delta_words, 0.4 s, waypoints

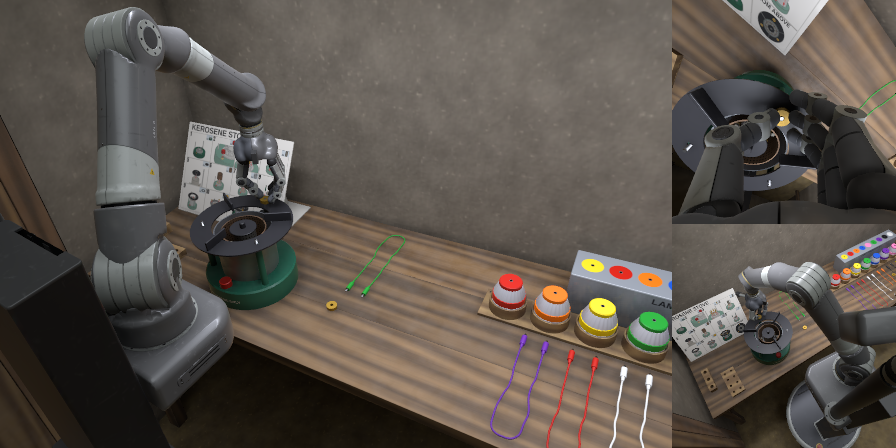R -253 737 1199, 2 100 2, 100 -2 10, 11, tips 0 -18 176, 30 16 178, 0 16 179, -30 16 178. Base. Camera 1764, -5 58 81, 100 8 0

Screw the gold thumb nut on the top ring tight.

R right 1 up 6 near 3 tipnear 1 ccw 1 open 31t500481500i500512500m500512499r500512500 B500500500
